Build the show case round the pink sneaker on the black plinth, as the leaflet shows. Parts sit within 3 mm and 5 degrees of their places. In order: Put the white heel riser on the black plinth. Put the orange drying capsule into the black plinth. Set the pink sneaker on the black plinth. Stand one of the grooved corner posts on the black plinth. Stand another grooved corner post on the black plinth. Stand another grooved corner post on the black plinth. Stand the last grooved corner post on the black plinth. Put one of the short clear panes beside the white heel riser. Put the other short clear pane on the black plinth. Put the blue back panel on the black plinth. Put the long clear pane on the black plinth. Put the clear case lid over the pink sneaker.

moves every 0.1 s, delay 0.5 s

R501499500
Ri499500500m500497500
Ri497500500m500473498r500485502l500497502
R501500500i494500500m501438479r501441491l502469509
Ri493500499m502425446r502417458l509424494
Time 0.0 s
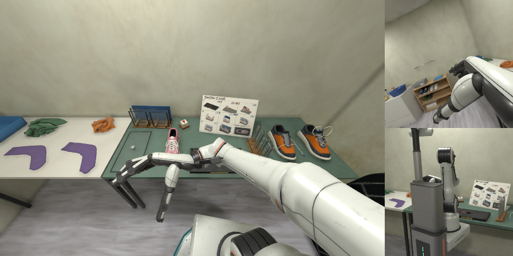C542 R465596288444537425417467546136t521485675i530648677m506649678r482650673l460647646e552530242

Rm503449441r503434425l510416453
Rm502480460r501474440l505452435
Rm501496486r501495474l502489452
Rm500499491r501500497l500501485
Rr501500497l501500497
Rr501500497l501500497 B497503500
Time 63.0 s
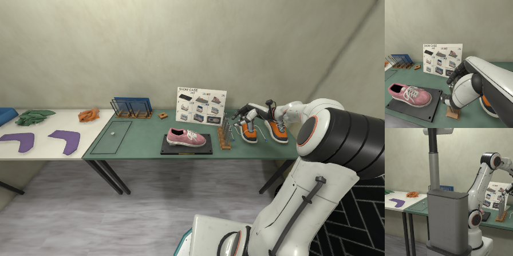C542 R570623407430571503504499600020t521537677i522595678m509562606r486557594l469555585e568538291

hold
hold
R499504499
R498509498
R498515498499499501500
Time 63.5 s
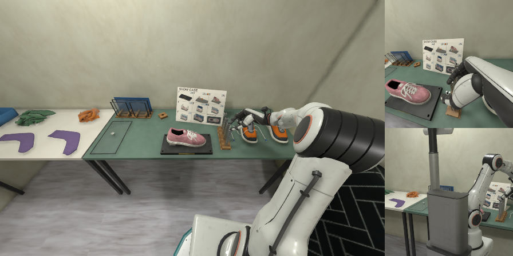C542 R568631408429571502503500600020t521537677i522595678m509562606r486557594l469555585e570540295

R499519498
R500520498
R500517498
R499513498
R499508499
hold
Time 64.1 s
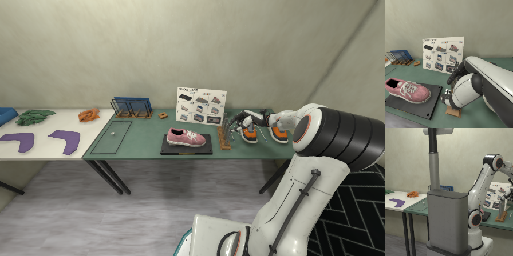C542 R568635408429571501502500600020t521537677i522595678m509562606r486557594l469555585e571541296

R500500499
Rt500503500i499498500
Rt500506500i499496500
Ri500495500
Rt500505500i500495500
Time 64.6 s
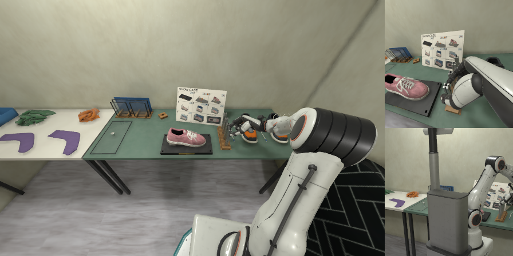C542 R568644407429570501502501600020t521537677i522595678m509562606r486557594l469555585e573544300

Rt500504500i501495500
Rt500504500i501495500
Rt500504500i501495500
Rt500505500i500495500
Rt500501500i500499500
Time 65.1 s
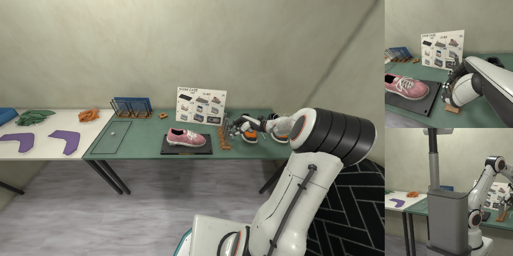C542 R568644407429570501502501600013t521542677i521592678m509562606r486557594l469555585e573544300

Rt500505498i500495498m500500498r500500499l501500499
Rt500509497i501490497m500499495r500500496l501501496
Rt501512496i502488496r500500496
Rm500500495r500500496l501501496
Rt501513496i501488496m500500495r500500496l501501497
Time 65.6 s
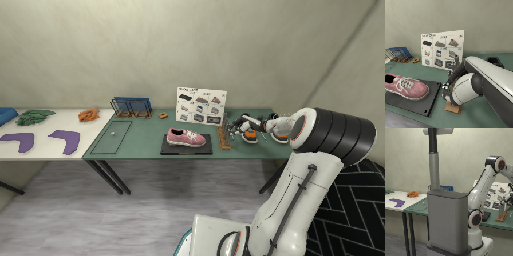C542 R568644407429570501502501600005t522547677i523586679m509562606r486557594l469555585e573544300

Rm500500496r500500496l501501497
Rt501512497m500500496r500501496l500501497
Rm500500496r500501496l500501497
R500498499m500500496r500501496l500501497
R500494499m500500496r500501496l500501497
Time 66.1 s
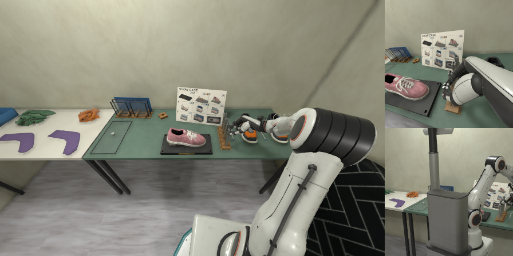C542 R568644407429570501502501600003t521548676i523584678m509561600r486557590l470556580e573544300

R500489499
R500486499m500501497r499502498l500501498
R500484500
R500486500m500502498r499502499
R500490499
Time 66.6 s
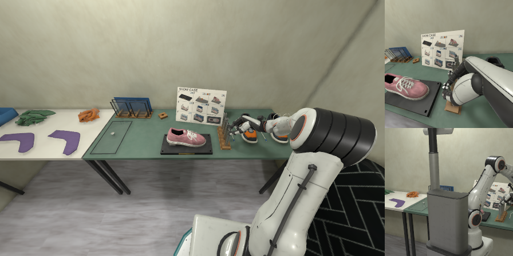C542 R568644407429570501502501600003t521548676i522584678m509562594r486558583l470558575e573544300

hold
hold
hold
R499492499
R497483499
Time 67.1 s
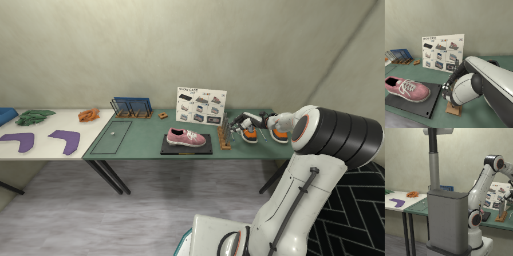C542 R568637407429570501502500600004t521548676i522584678m509563589r485560580l469560572e571542297

R490471501
R482463503
R470461506
R461464508
R455470509
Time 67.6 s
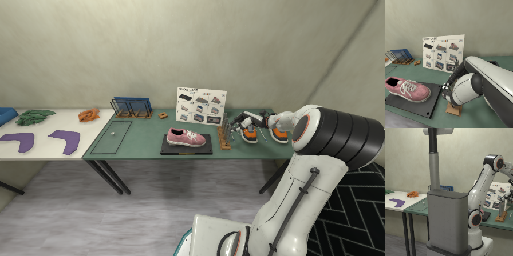C542 R568636407429570501502501600004t521548676i522584678m509564589r485560580l469560572e571541296

R452474509
R449479509
R448482510
R448484510
R449485510
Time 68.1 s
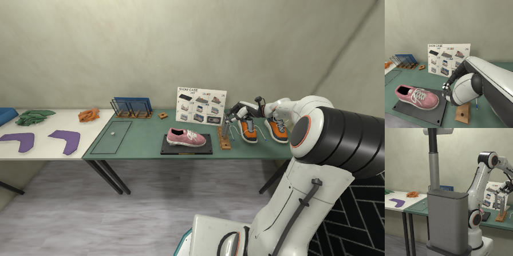C542 R555618410429570501502501600004t521548676i522584678m509564589r485560580l469560572e563536290

R448487509
R447490509
R447491510501501500500
R448493511
R447496510
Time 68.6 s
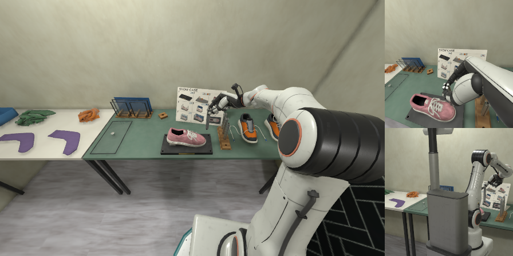C542 R528607416429571500502501600004t521548676i522584678m509564589r485560580l469560572e554534286

R447499510
R448503510
R448507510
R450515510
R453523509
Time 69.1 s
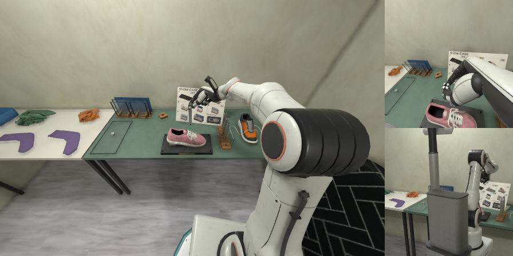C542 R499602422430571500502501600004t521548676i522584678m509564589r485560580l469560572e547534288

R460533508501502501500
R469540506
R479544504
R488545502500501500500
R496538501
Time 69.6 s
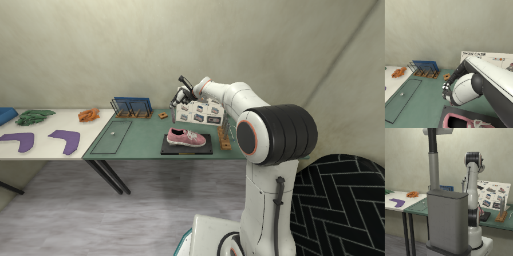C542 R470606428430571500502501600004t521548676i522584678m509564589r485560580l469560572e539538296

R500530500t503513497r500501499
R502519499
R502512499
R502504499
hold
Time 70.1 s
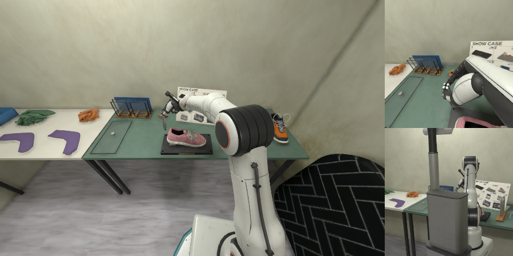C542 R453627431430571501502501600004t521548676i522584678m509564589r485560580l469560572e531545306

hold
hold
hold
hold
R502499499t501513496
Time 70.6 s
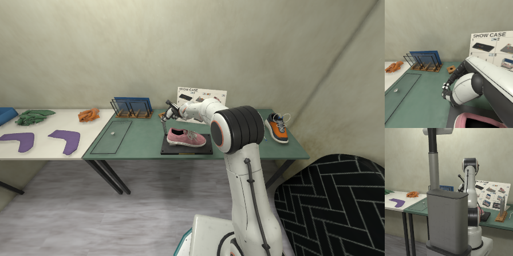C542 R453637432429571501503501600004t522549677i522584678m509564589r486561579l469560572e530548310

hold
hold
R501498498
hold
hold
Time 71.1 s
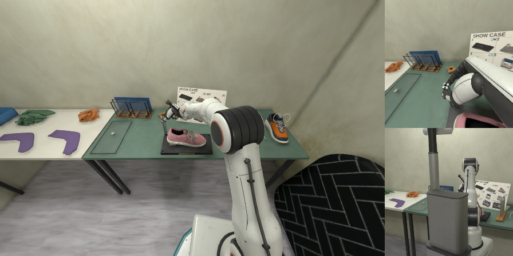C542 R453637432429571501503501600004t522549677i522584678m509564589r486561579l469560572e530548309

R500501498
R499504498
R499505498
R500504498
R501503498
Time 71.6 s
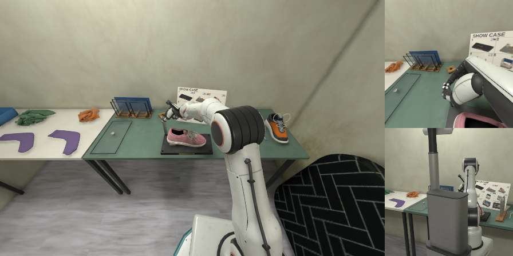C542 R453637432429571501503501600004t521549677i522584678m509564589r486561579l469560572e530548309

R501503498
R501503499
hold
hold
hold
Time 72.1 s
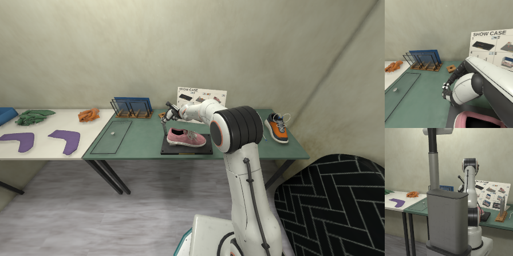C542 R452640431429571502503501600004t522549677i522584678m509564589r486561579l469560572e529549310

R501499498
R501495499
R500493499
R500492499
R500496498
R500499499
R501500499
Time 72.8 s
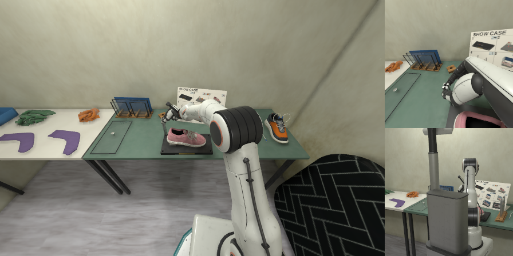C542 R453640431429571502503501600004t522549677i522584678m509564589r486561579l469560572e529549310

R501499499
hold
hold
R501500499
R501502499
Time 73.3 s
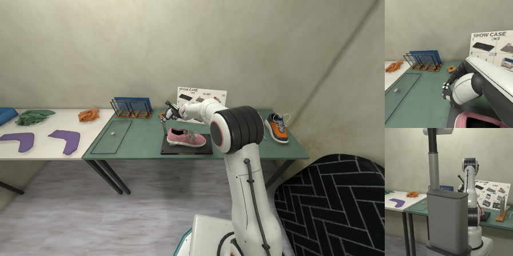C542 R452638431429571501503501600004t522549677i522584678m509564589r486561579l469560572e529548310

R501503499
R501503499
R501502499
R501502499
hold
